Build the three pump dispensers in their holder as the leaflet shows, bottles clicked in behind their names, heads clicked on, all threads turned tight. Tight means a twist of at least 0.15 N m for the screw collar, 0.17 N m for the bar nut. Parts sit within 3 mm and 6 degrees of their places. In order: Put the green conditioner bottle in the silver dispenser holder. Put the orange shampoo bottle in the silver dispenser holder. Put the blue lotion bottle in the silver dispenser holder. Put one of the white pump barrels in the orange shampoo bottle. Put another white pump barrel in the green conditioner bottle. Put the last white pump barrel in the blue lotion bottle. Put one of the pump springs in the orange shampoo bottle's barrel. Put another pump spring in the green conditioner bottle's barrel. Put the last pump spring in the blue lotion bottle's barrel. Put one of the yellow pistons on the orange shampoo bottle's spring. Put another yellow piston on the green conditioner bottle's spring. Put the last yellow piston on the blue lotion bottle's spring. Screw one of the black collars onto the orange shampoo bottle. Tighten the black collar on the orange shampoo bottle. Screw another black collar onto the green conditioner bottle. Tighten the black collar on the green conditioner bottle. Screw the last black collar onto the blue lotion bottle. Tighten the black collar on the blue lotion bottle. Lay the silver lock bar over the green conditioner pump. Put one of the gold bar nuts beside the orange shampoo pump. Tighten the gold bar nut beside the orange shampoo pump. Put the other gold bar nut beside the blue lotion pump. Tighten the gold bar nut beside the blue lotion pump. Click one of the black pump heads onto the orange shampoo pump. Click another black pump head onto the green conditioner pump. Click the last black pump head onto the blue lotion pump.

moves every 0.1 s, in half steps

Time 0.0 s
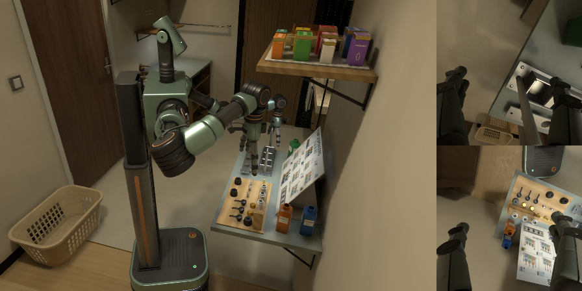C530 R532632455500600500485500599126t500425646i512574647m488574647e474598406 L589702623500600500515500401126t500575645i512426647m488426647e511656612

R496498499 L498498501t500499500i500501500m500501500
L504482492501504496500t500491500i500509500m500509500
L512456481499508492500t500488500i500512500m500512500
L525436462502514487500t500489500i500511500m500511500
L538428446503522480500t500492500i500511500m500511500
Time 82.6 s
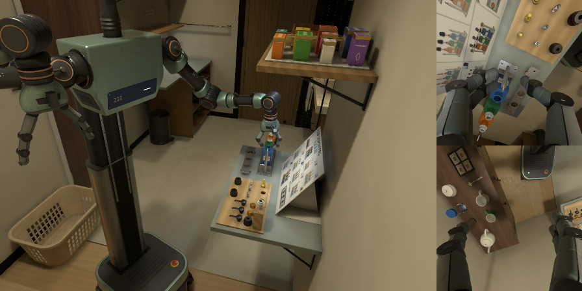C530 R413583388500600500555500583126t500425646i512574647m488574647e337549391 L564671542507600502401507490035t500526645i512475647m488475646e493624582

L474508397500514500500
L474506397500514500500
L474506397500514500500
L476506396498514501500
L474508397498512501500
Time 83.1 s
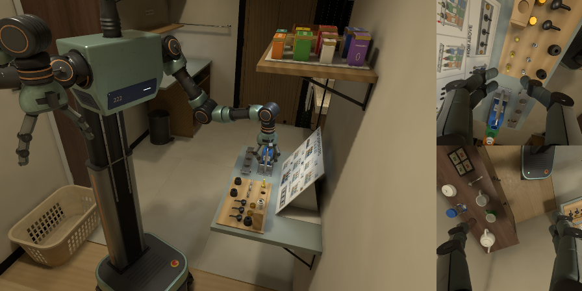C530 R413583388500600500555500583126t500425646i512574647m488574647e337549391 L559673516506600501400506502035t500526645i512475647m488475646e489632556

L475508399500512500500
L474508397500514500500
L476506396499514498500
L476506396497514499500
L474506397498514501500
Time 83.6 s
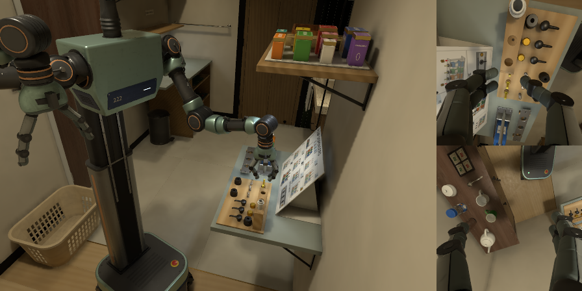C530 R413583388500600500555500583126t500425646i512574647m488574647e337549391 L552675486506600500401506515035t500526645i512475647m488475646e484631532

L474508397500514500500
L476510400499512498500
L478514414497512499500
L485522440
L491522467498504501500
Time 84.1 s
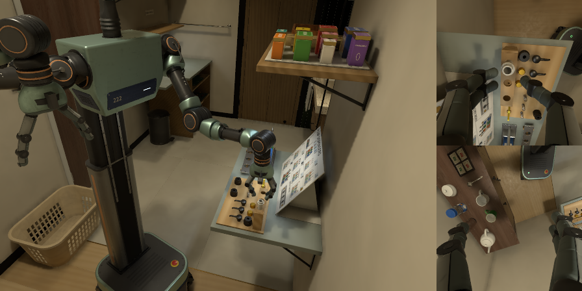C530 R413583387500600500555500583126t500425646i512574647m488574647e337549391 L547680464506600499403506524035t500526645i512475647m488475646e482624516

L496514489
hold
hold
hold
hold
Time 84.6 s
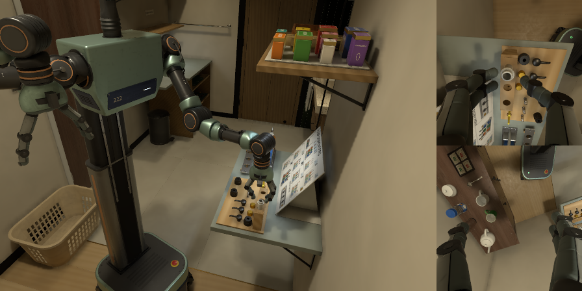C530 R413583388500600500555500583126t500425646i512574647m488574647e337549391 L547681463506600498403506524035t500526645i512475647m488475646e482623515

hold
L502498506
hold
hold
hold
hold
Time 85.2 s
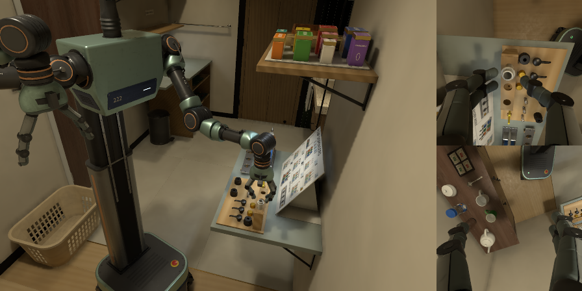C530 R413583388500600500555500583126t500425646i512574647m488574647e337549391 L547681463506600498403506524035t500526645i512475647m488475646e482623515

L501516502
L501534502
L501538502
L501530502
L499516503
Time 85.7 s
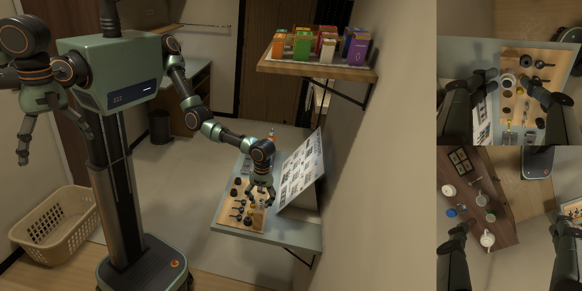C530 R413583388500600500555500583126t500425646i512574647m488574647e337549391 L548688463506600498403506524035t500526645i512475647m488475646e483623515

hold
L499498503
hold
Lt500496500i500504500m500503500
Li500505500m500504500
Lt500496500i500505500
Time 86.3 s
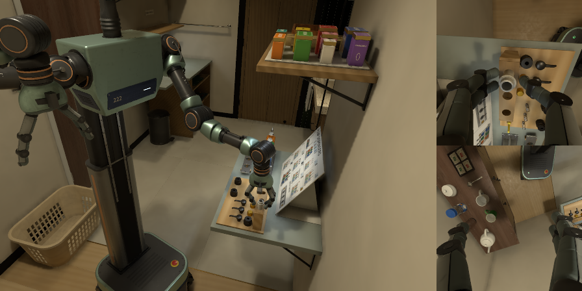C530 R413583388500600500555500583126t500425646i512574647m488574647e337549391 L548689463506600498403506524032t500524645i512476647m488476646e483623515

Lt500496500i500505500m500504500
Lt500496500i500505500m500504500
Lt500496500i500505500m500504500
Lt500496500i500505500m500504500
Lt500496500i500505500m500504500
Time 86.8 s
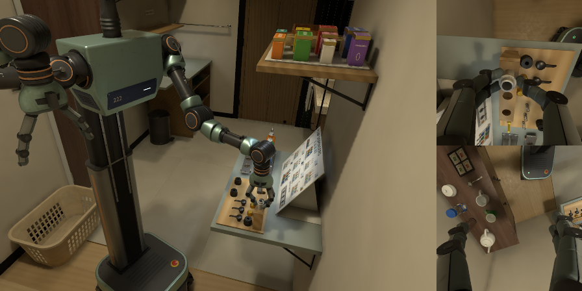C530 R413583388500600500555500583126t500425646i512574647m488574647e337549391 L548689463506600498403506524019t500518645i512484647m488482646e483623515

Lt500496500i500505500m500504500
Lt500496500i500505500m500504500
Lt500501500i500500499m500504500
Lt500499500i500502499m500501500
Lt500495498i500505498m500502499
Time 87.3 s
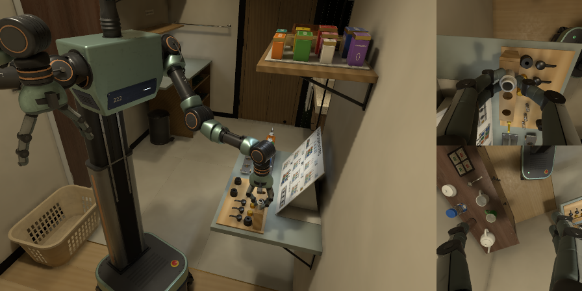C530 R413583388500600500555500583126t500425646i512574647m488574647e337549391 L548689463506600498403506524013t500517646i512487647m488486647e483623515

Lt500491497i500507498m500503499
L499492504t500493497i500506498
L499464503
L499430503m500504498
L499406503
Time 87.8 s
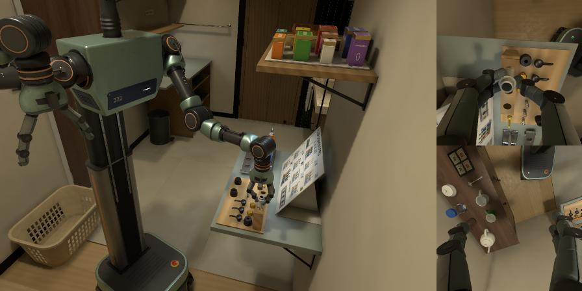C530 R413583388500600500555500583126t500425646i512574647m488574647e337549391 L548682463506600498403507524011t500514645i512488647m488486646e483623515

L499394504t500494498i500506498m500505498
L501396508t500493498i500507498
L503398514t500492497m500505498
L504412530
L509426550499498498500
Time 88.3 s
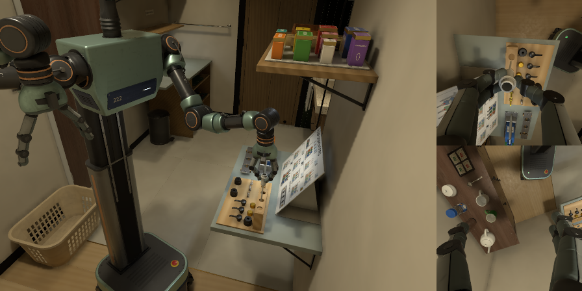C530 R413583388500600500555500583126t500425646i512574647m488574647e337549391 L548658464507600498403507524010t500514645i512488647m488486646e484621513

L513446572492496488500
L514460588483494476500
L517472602485494476500
L519480608489492481500
L521490609496492489500
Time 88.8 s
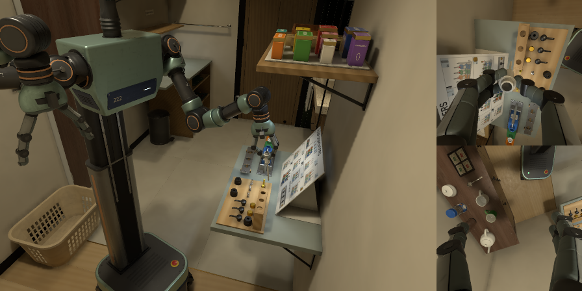C530 R413583388500600500555500583126t500425646i512574647m488574647e337549391 L553646488523597489405525518010t500514645i512488647m488486646e483631532

L523496608501492496500
L523498608504492499500
L523496608504490501500
L522496611506490506500
L523496608507492513500
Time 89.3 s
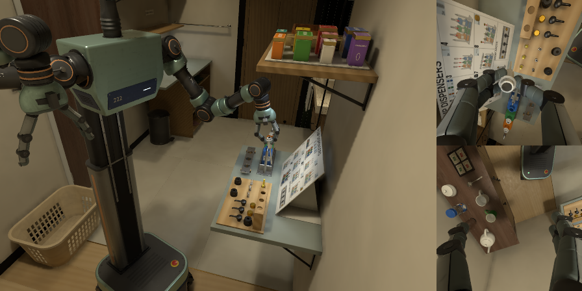C530 R413583388500600500555500583126t500425646i512574647m488574647e337549390 L559645516525597493404525511010t500514645i512488647m488486646e491630562

L523496608508492516500
L525496608507492519500
L524498604505492521500
L523496608505492520500
L521496609502492512500
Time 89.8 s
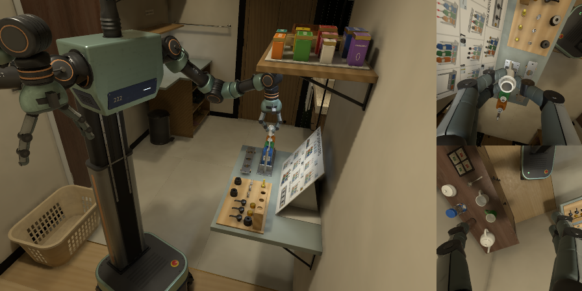C530 R413583388500600500555500583126t500425646i512574647m488574647e337549390 L565645544508600500400508505010t500514645i512488647m488486646e499616586

L519498608499492504500
L518508604500492500500
L517520590499492498500
L510536560
L506544536
